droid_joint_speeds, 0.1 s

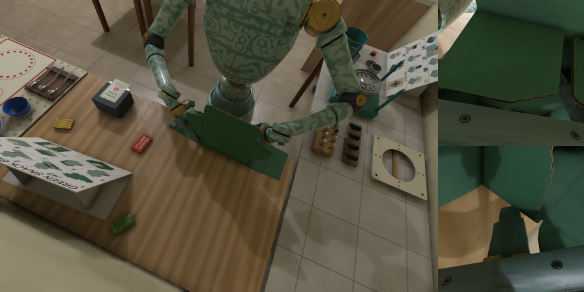R joints 37 28 -52 93 77 -45 33, 507 -13 812, 35 76 -55, -37 65 67, 0. L joints 48 54 -67 105 105 -75 -29, 393 185 785, -11 -48 -87, 99 -2 -12, 109. Torso joints 310. Base. Camera 886 160 1587, -45 -8 -89, -40 91 12

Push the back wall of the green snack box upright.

[-0.05, 0.49, 0.09, 0.18, 0.55, -0.03, -0.27, 1.00, -0.07, 0.06, 0.04, 0.02, 0.05, 0.13, -0.10, 0.00, 0.000, 0.000, 0.000, 0.00]
